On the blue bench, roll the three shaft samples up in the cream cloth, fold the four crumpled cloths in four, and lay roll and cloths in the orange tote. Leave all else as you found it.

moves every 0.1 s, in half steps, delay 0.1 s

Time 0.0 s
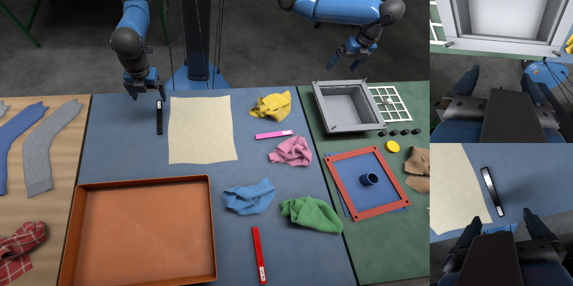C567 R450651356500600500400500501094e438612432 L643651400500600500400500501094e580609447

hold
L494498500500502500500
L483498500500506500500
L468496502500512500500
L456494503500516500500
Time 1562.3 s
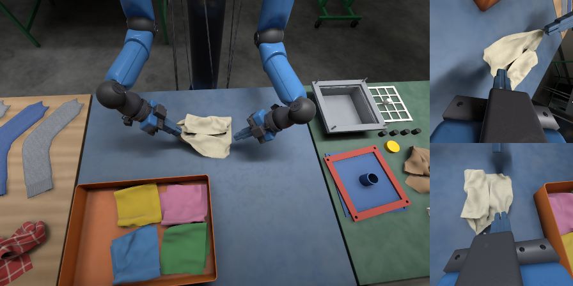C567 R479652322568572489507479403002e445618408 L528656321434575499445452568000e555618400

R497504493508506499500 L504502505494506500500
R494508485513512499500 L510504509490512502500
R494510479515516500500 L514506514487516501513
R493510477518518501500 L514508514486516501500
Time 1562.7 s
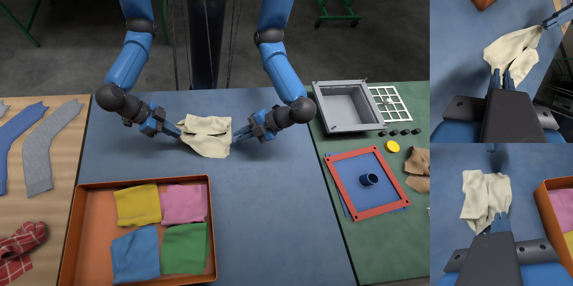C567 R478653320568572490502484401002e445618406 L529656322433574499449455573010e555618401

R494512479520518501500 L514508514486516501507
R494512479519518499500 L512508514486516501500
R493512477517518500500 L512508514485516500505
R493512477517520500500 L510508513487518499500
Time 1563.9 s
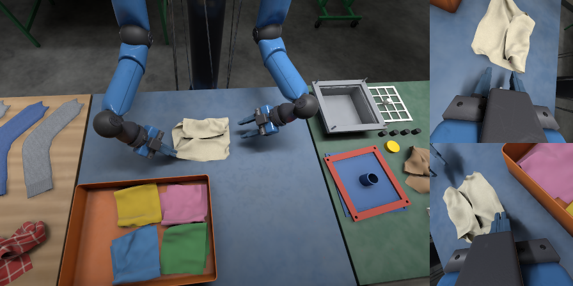C567 R474665306564576492459526412002e443615389 L535662331431572500484484597045e555618408

R495522483516520502500 L501508513486516501504
R496522484517520504500 L501508513484516502500
R497522486516518502500 L500508511486516501500
R497516488512514502500 L499506509489512500500
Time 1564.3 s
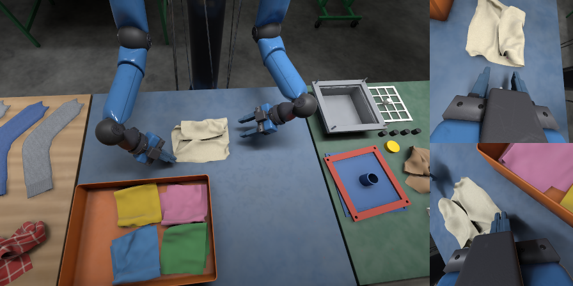C567 R473669302562578492448534422002e443614386 L535663333430571500495494600049e554618409

R497512493508510503500 L500502506494508500500
hold
R500504500502502499500 L500500500
hold
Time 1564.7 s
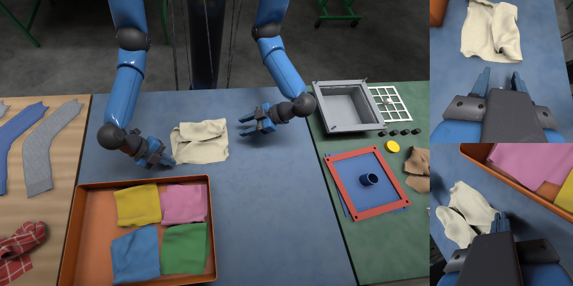C567 R473672300561579492441538429002e443613384 L535664334429571501502500600049e554618410

R500498500500500500500
R500498500
L500500500498500501500
hold
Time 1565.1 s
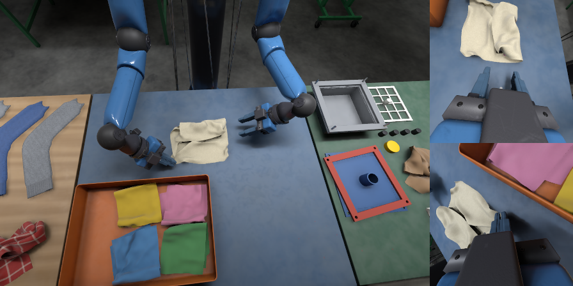C567 R473672300561579493441539429002e443613384 L535664334430571501501500600049e554618410

L496500501501500497500
L489498500500498494500
L482498499500498489500
L476498499501498487500
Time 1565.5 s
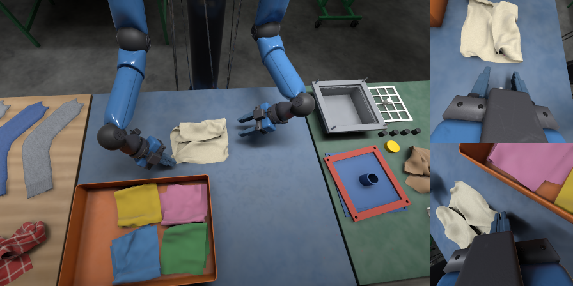C567 R473672300561579493441539429002e443613384 L534664334431572500501500600049e554619411

L473498498500498485500
L473498498499496486500
L473496498499496487500
L473496498501498487497
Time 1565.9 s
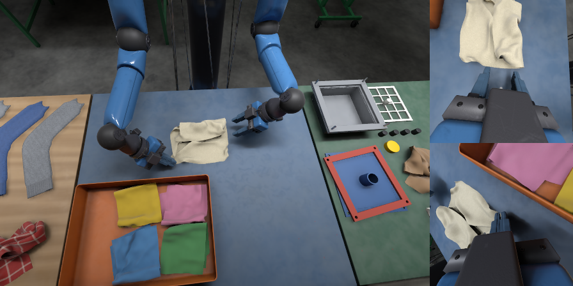C567 R473672300561579493441539429002e443613384 L528664334439580499499500600049e553619413

L473498498500498485500
L474500495499496486500
L475506497501496487500
L476512499501498487500
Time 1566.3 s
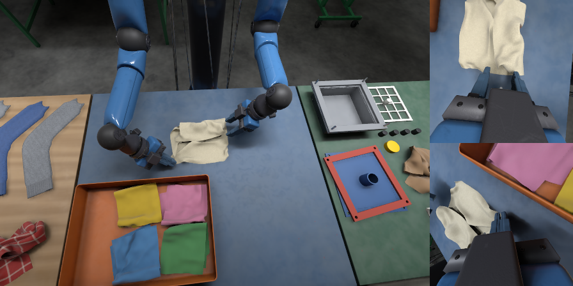C567 R473672300561579493441539429002e443613384 L522664333448586498497500600049e553619414

L478518500499498487500
L482520499500498489500
L487516499501498491500
L491510499500500494500
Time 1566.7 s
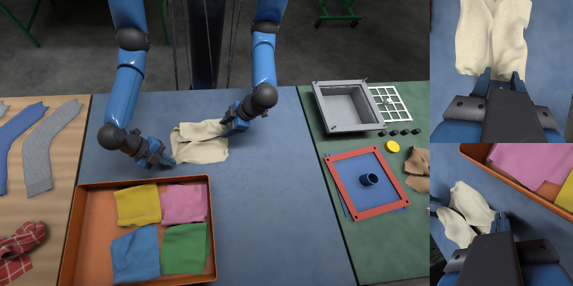C567 R473672300561579493441539429002e443613384 L518667333457590498495500600046e553619413

L496504500
L498500501500500500500
hold
hold
hold
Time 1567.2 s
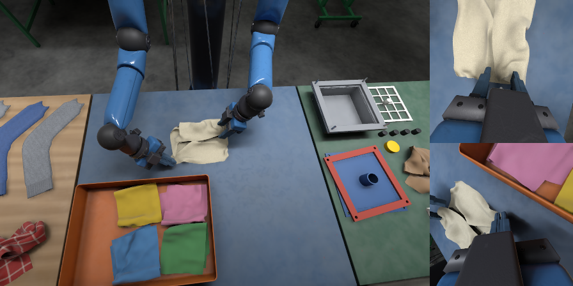C567 R473672300561579493441539429002e443613384 L516669333460591497495500600046e553619413

L500500500500500500488
hold
hold
hold
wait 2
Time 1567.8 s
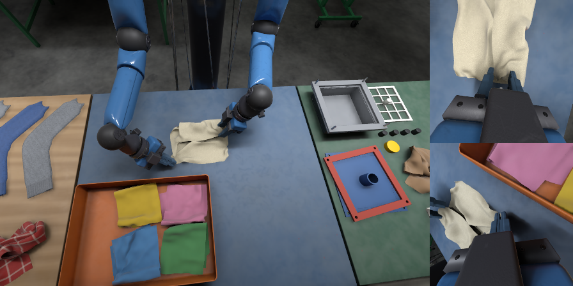C567 R473672300561579493441539429002e443613384 L516669333460591498495500600034e553619413

L500498500500500500488
hold
L499500498
hold
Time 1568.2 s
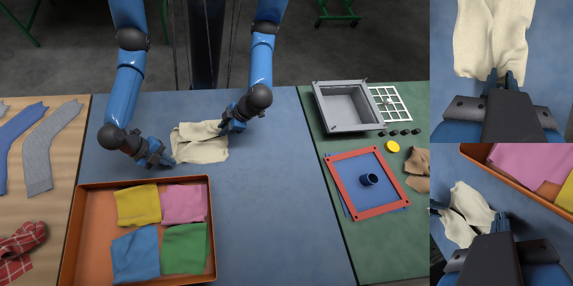C567 R473672300561579493441539429002e443613384 L516669333460591498495500600022e553619413

L500500500500500500490
hold
hold
hold
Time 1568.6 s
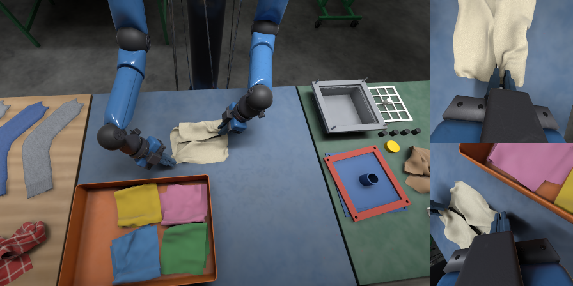C567 R473672300561579493441539429002e443613384 L516669332460591498495500600012e553619413

L500500500500500500494
L499500498500500500494
hold
hold
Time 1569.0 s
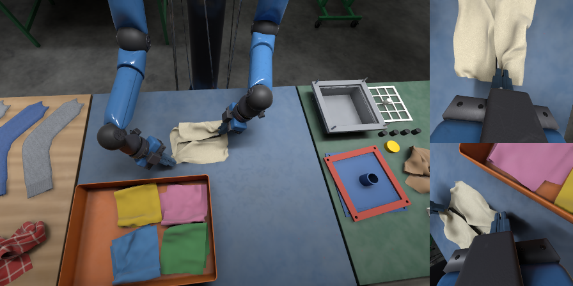C567 R473672300561579493441539429002e443613384 L516669332460591498495500600004e553619412

hold
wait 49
L503496501
L504490505
L506482509
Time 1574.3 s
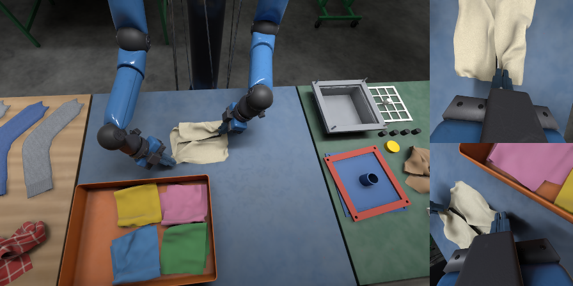C567 R473672300561579493441539429002e443613384 L517668332460591498495500600003e553619412

L506476510
L506476515
L507476517500502500500
L506478519500504500500
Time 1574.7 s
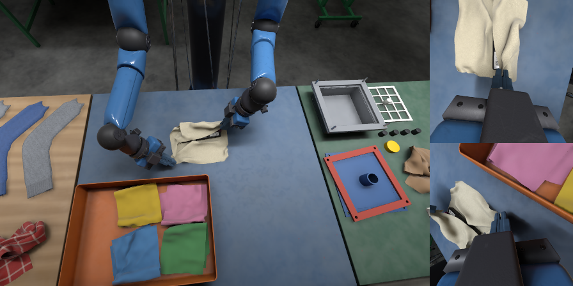C567 R473672300561579493441539429002e443613384 L518663335460591497495501600003e553619415

L506480519498504501500
L506482521497504499500
L505484524497506499500
L504486526498508501500
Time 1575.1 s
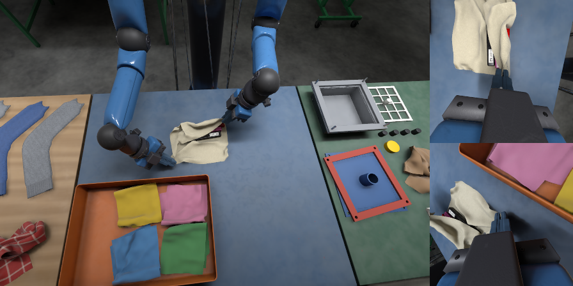C567 R473672300561579493441539429002e443613384 L519659339460592497498502600003e554618419

L506486526498508501500
L504492526496512500500
L502500527496514500500
L501504530496516500500
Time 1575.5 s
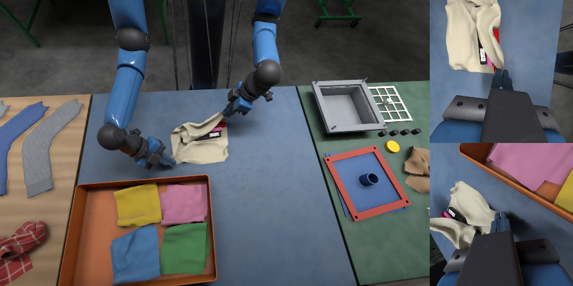C567 R473672300561579493441539429002e443613384 L520657345460591498506505600003e555618424

L499506530494518500500
L499506530494520500500
L500506528496518500500
L500504522496514500500
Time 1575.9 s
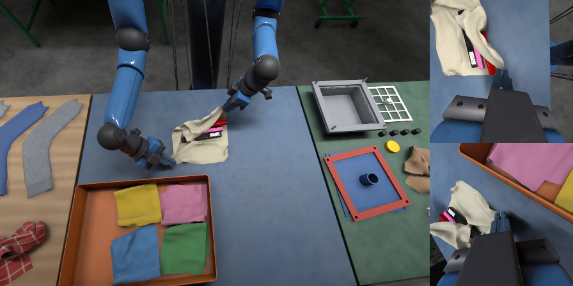C567 R473672300561579493441539429002e443613384 L520658352460591500520509598003e556617429

L501502514498510501500
hold
hold
hold
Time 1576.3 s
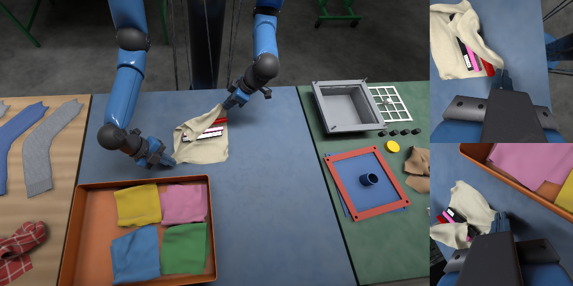C567 R473672300561579493441539429002e443613384 L520659354459591501525510596003e556616432

hold
hold
L500502504497504499500
L499506509496508500500
L498510516494514500500
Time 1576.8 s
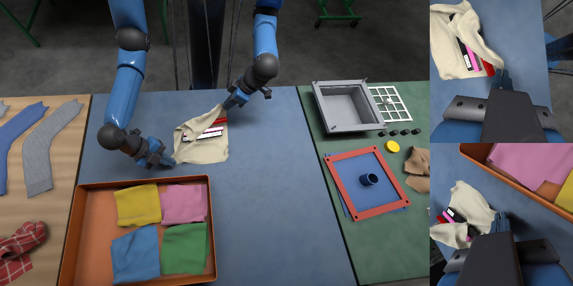C567 R473672300561579493441539429002e443613384 L520659355460592501527511596003e556616433

L497512520494518500500
L498514522494520500500
L498516522494520500500
L497516520492520501500
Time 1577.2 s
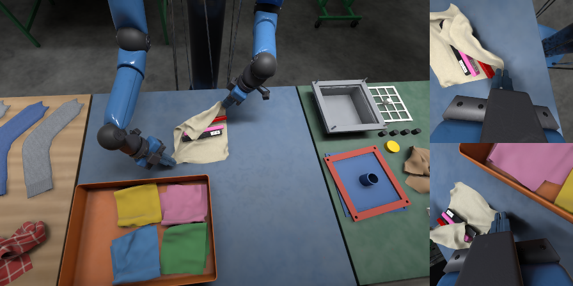C567 R473672301561579493441539429002e443613384 L520662359460592502540516590004e558615437

L497518520492520501500
L497520520494520500500
L497520519494520500500
L496520517494520500500
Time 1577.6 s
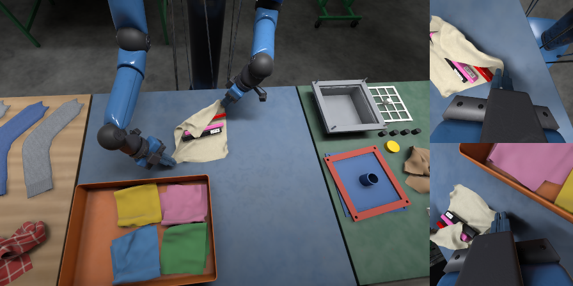C567 R473672301561579493441539429002e443613384 L519666363460591502551521584004e558614440

L498520516494518500500
L499516513496514500500
L499510509498510501500
hold
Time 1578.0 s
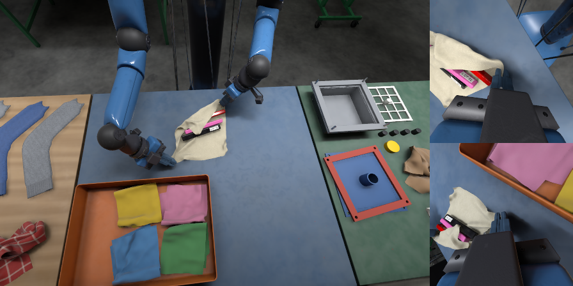C567 R473672301561579493441539429002e443613384 L519670366460592503561524575004e560614442

hold
hold
hold
R499500498500500500512
hold
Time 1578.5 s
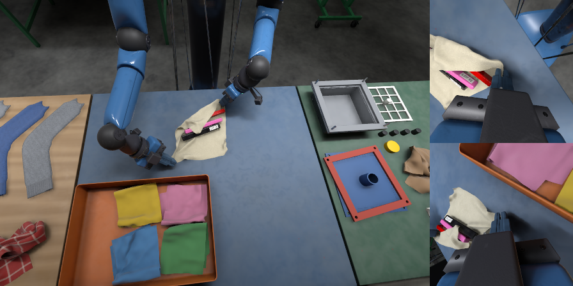C567 R473672301561579493441539429002e443613384 L518671366459591504563525574004e560614442

hold
R498500501498500501500 L501500502
hold
hold
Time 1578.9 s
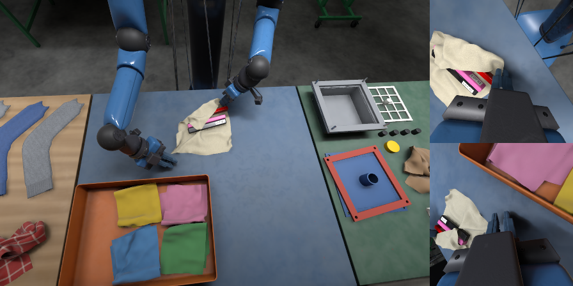C567 R473672300561579493441539429014e443613383 L519671366460591504563525574003e560614442

R500496500500500500516
R497494499
R494490500500500500504
R494486500
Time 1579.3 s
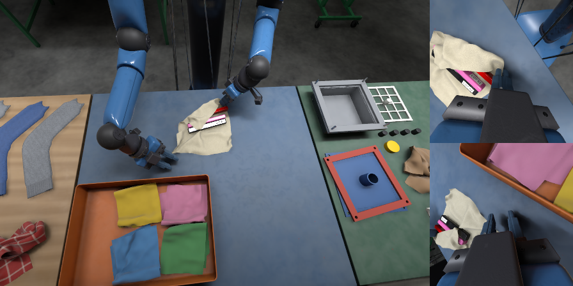C567 R472671300561579492441539429032e443613384 L519671366460591504563525574003e560614442

R493478503501498502504
R490466506497494503500
R494466513495488509503
R503474518493482514500
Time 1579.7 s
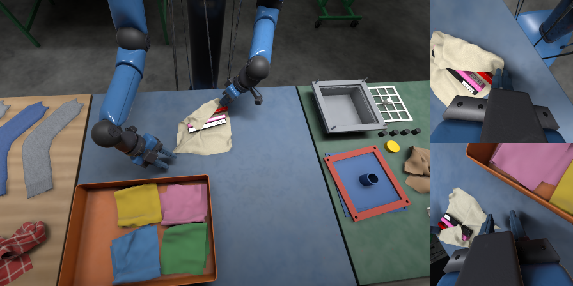C567 R470666301560580493442537427036e443614385 L519671366460591504563524574003e560614442

R511480522490476517500
R513484521490476517500
R513486521490476517504
R513488521490476517500
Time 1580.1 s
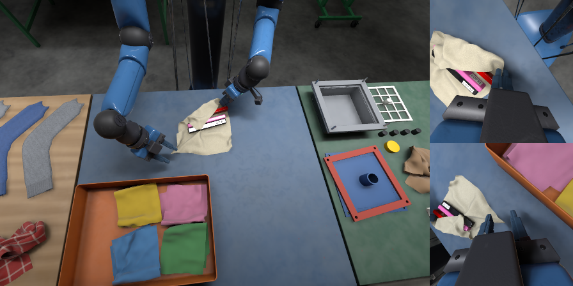C567 R472662305551586496451525417039e445615388 L519671366460591504563524574003e560614442

R513488521490476517500
R513488521489474515500
R515492522491474514500
R519496525493474516500
